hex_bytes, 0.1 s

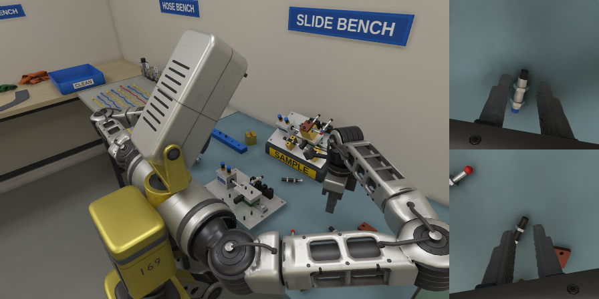R 258 563 547, -2 100 -1, 51 1 86, 22. L -173 619 879, 0 100 0, -81 0 58, 30. Base. Camera 659, -3 55 83, 100 6 0

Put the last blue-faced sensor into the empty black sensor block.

6AA7D78107EF8029B4CDD800800800800800800B90800800800
